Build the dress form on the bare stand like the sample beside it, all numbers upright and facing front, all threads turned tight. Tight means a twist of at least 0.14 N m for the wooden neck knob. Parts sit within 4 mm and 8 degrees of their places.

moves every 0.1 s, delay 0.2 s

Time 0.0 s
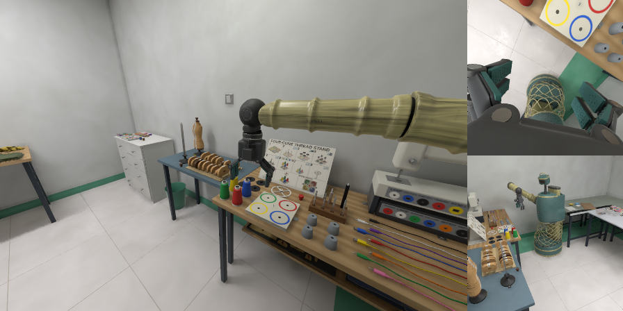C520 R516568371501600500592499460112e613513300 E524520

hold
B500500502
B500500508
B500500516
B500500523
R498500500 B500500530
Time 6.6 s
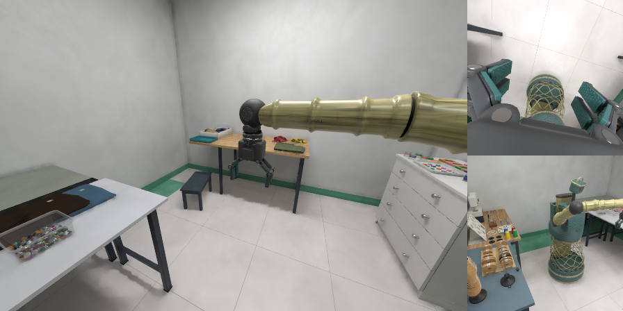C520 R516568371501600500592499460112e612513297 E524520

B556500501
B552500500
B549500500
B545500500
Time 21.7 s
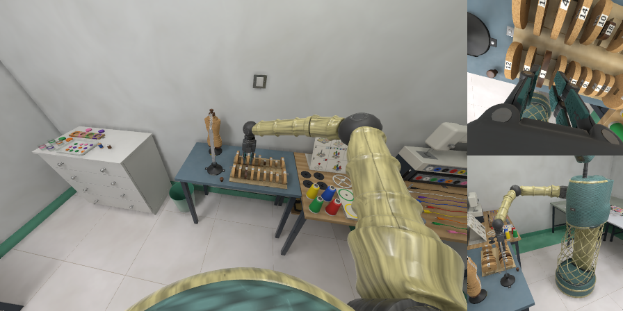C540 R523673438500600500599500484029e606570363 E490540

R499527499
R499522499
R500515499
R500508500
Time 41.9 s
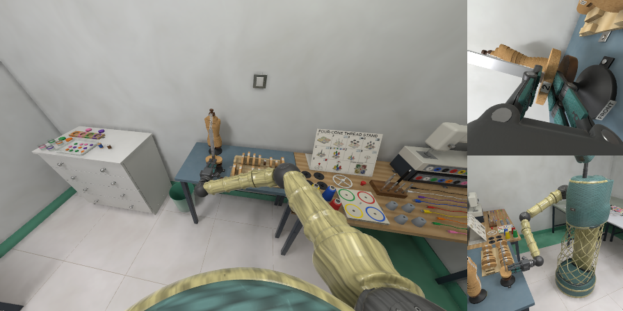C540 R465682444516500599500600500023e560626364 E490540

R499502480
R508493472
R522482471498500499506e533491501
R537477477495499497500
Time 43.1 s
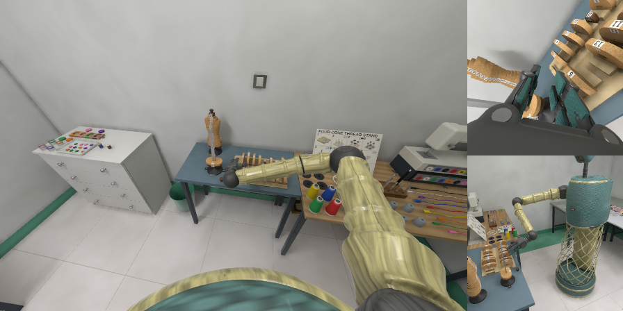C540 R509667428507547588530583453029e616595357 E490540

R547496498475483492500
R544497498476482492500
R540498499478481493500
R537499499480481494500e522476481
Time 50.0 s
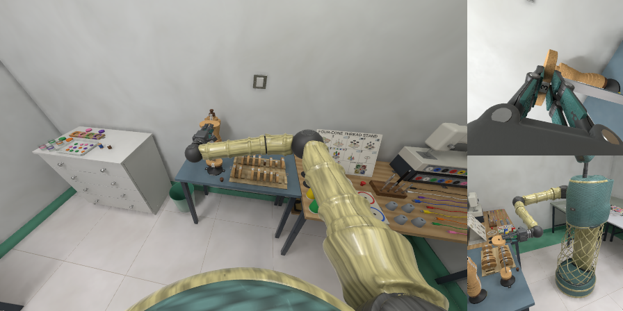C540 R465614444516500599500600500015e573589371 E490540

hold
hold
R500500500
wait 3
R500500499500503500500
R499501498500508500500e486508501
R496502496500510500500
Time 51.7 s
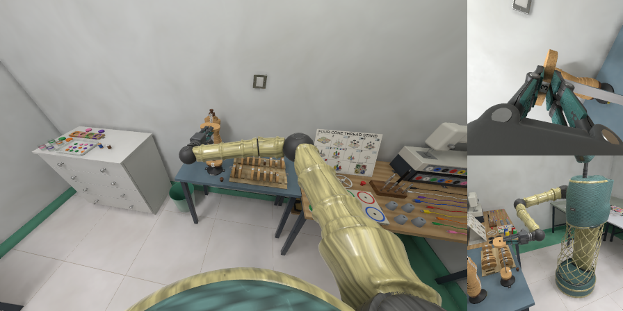C540 R464618443528500596500600500015e565593372 E490540

R500505499
hold
hold
R499508500
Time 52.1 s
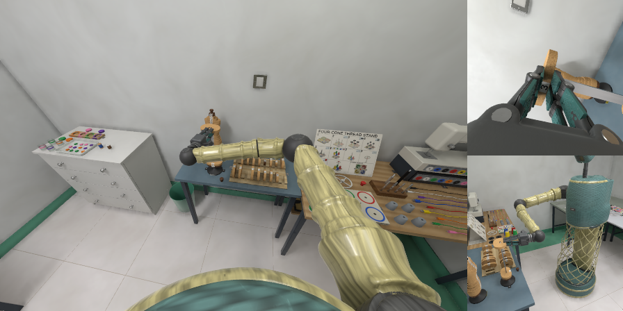C540 R464620443528500596500600500015e565594372 E490540

R499518500
R499534500
R499550501
R498554501e494530495
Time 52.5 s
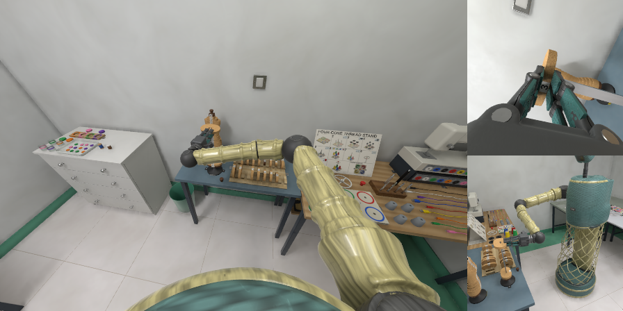C540 R464625444527498596499600503016e564597372 E490540

R498548500
R498549500
R498549501
R498550500
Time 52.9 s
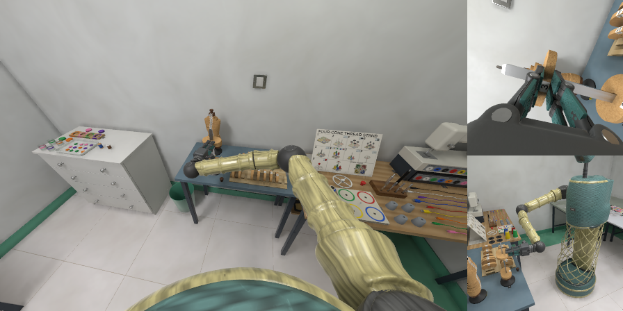C540 R464648443528500596499600500015e561609369 E490540

R498549500e491528492
R499545500
R498541500
R498529500
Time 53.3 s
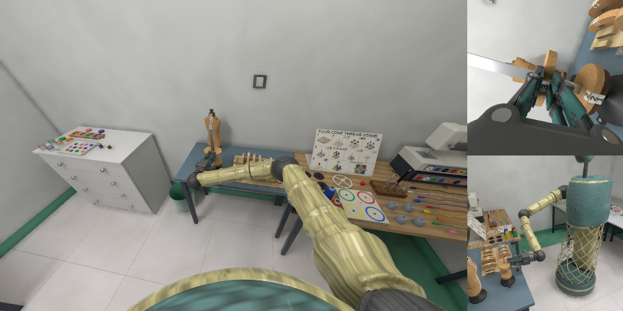C540 R464669443529500596499600500015e556620366 E490540

R498518500500499500510
R498509500499499500507
hold
hold
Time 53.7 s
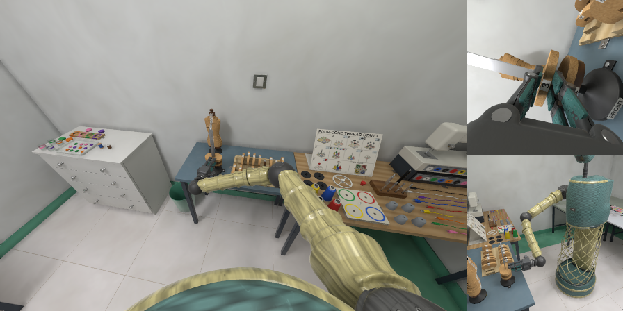C540 R464678443528500596500600500024e554625364 E490540

hold
hold
R498501490
R497501480
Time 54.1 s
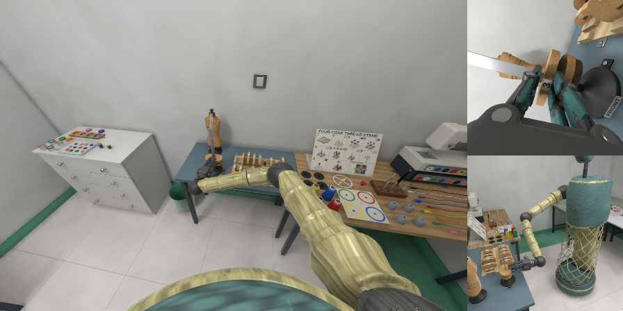C540 R464678443528501596499600499023e554625364 E490540

R507492475499499499500
R522480477497498497506e535487504
R536476491490495494500
R542478505482491490500
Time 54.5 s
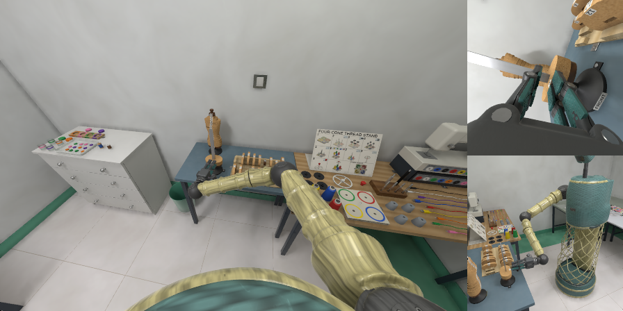C540 R470673433525504597503600495029e562622365 E490540

R540482514478488488500
R535488516475487487500
R531492516474485488500e552459495
R528493516474484489500e545462493
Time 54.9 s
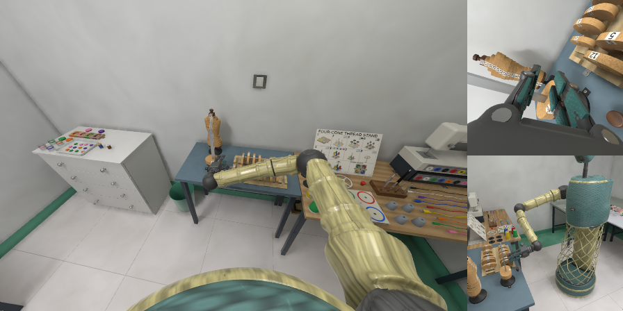C540 R484667438513529595522593469029e587604367 E490540

R528495517475483489500
R526496518475482490500
R525498518476482491500
R523498516477482491500
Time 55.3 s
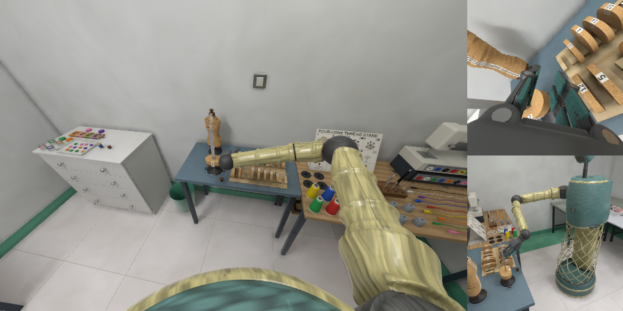C540 R496665446498561579547570447029e604587364 E490540

R522499516479482491500
R520499515480482492500
R518500514481483493500e499490500
R517500514482483493500e495499502
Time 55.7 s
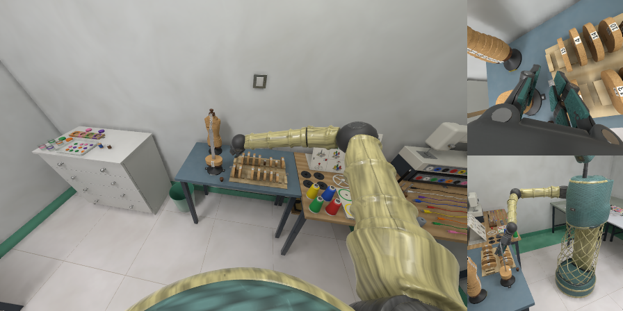C540 R506665453490584554571544445029e608573362 E490540

R518503514483482492500e490502504
R518503515483481491500e481505508
R520506516482480490500
R522508519482479490500
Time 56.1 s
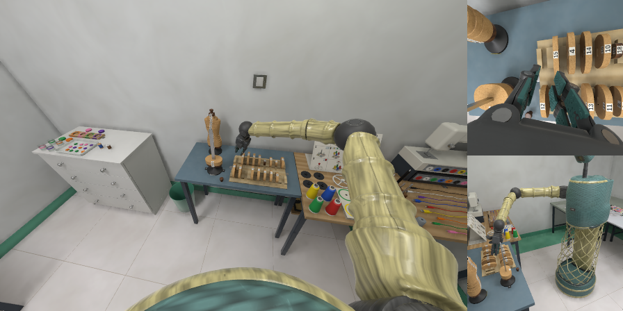C540 R514665460490596527588521458029e603574364 E490540

R527512525485481491500
R529518527488484493500
R522520520493491495500
R512518511
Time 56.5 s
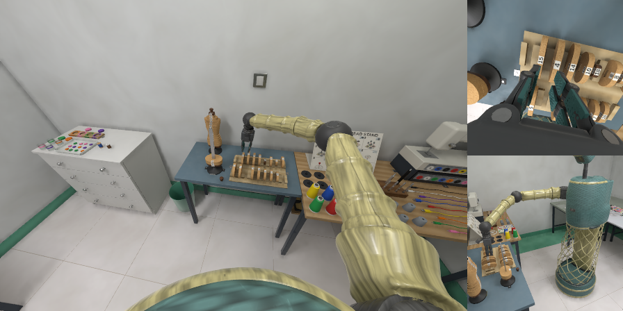C540 R525670470497600502598503482029e587581369 E490540

R504510504
R501503501501500499500
R500500500
hold
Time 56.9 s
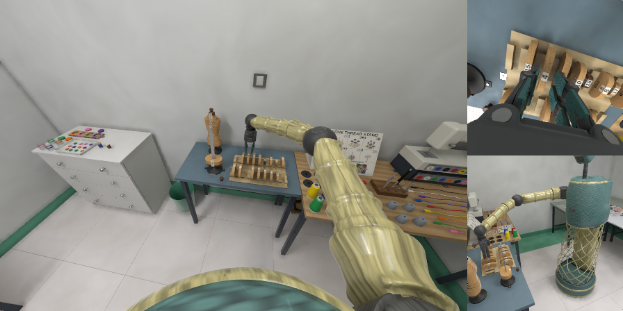C540 R528675473499600500599501484029e582585370 E490540

R500501500
R500506500
R499512499
R499518500
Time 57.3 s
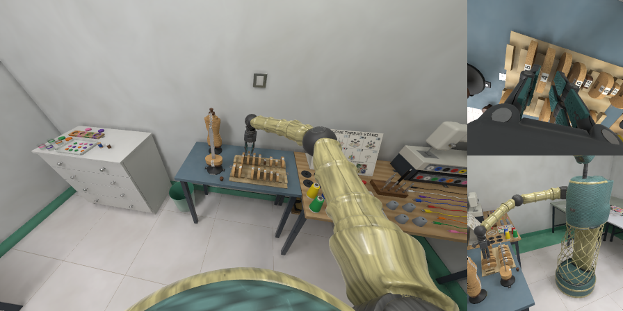C540 R528676473500600500599500484029e582586370 E490540

R500521500
R499518499
R499511499
R499504500
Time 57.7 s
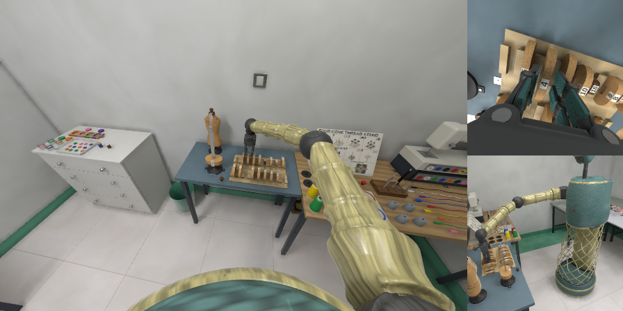C540 R528684473500600500599500484029e580590370 E490540

hold
hold
R500500500500500500471
hold
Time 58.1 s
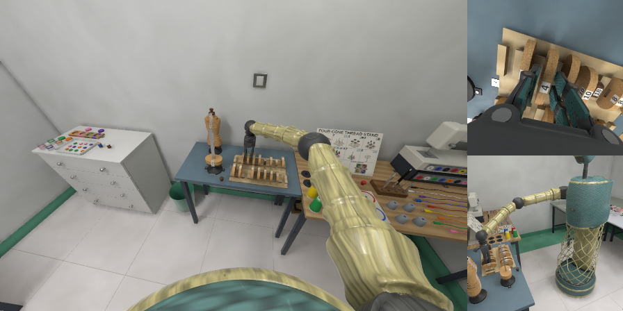C540 R528686473500600500599500484029e580591370 E490540

R500499499
hold
hold
hold
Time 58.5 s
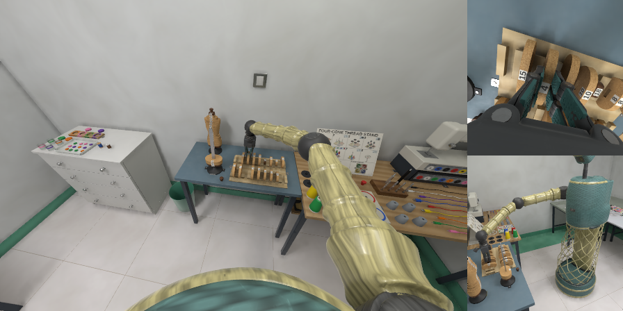C540 R528686473500600500599500484015e580591370 E490540

R499489500
R499478500
R500465500
R499456499
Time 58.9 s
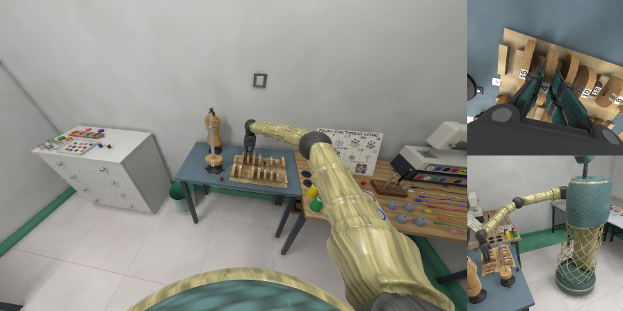C540 R528681473500600500599500484015e581588370 E490540

R497448497503502502500
R494443493506505505500
R491445489511510509500
R487450486516515512500
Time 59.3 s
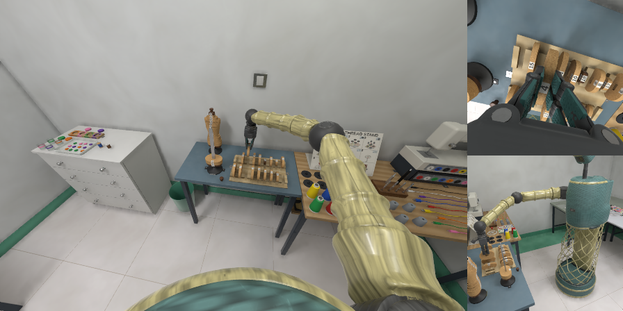C540 R527660472497600505598504481015e591575368 E490540

R485457485519517514500
R484463485520517515500
R483469485520517515500
R483473485518516514500e530493483
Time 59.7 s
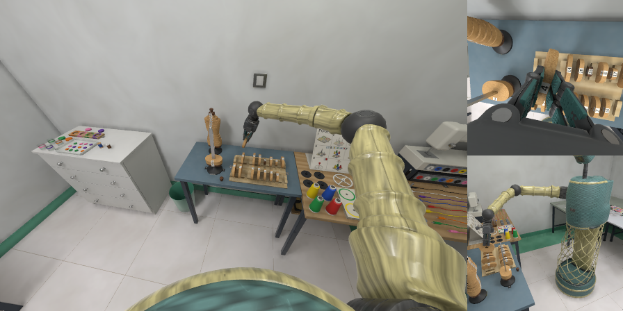C540 R521640466483592535587530462015e612563359 E490540

R482475486518515514500e521497488
R482477486518515513500e517500490
R481477486517515513500e510506495
R479476486518516513500e506512498
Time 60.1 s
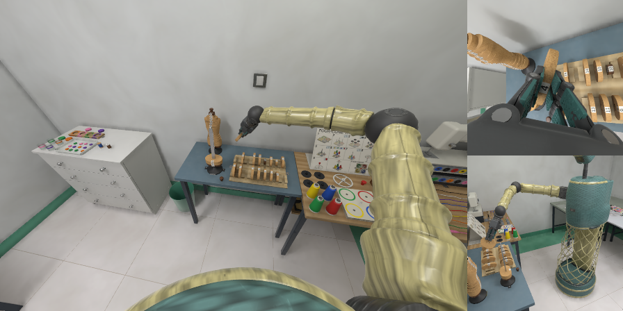C540 R514629459478574563568558456015e622561354 E490540

R477477485519517513500e499519503
R474478485521518514500e492527508
R472478485522518515500
R471479485522518515500
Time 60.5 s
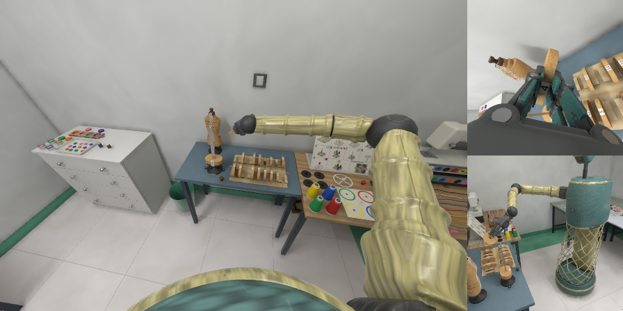C540 R503617452485545588539585464015e622568355 E490540

R468481486522519515500
R464483487521519514500
R457486488519517513500
R453490489517515511500e432522523
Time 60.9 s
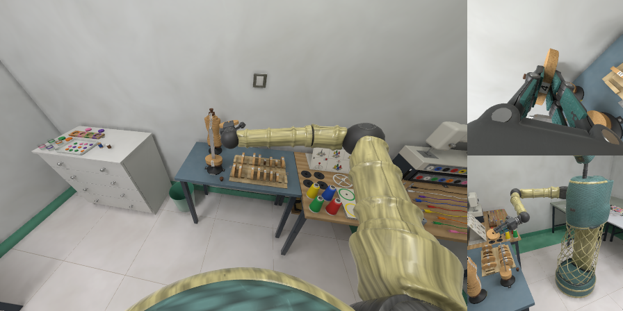C540 R491609446501517599514598483015e606578363 E490540

R455497493511511507500e439521517
R461504498506506503500
R471509502
R480513502
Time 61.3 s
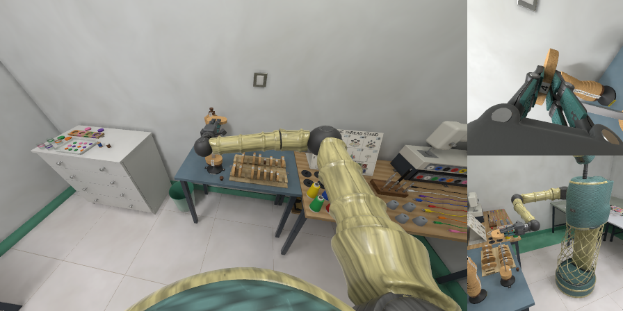C540 R472607443515500599500600500015e581585370 E490540

R487512503500500500500
R492511502
R496506501
hold
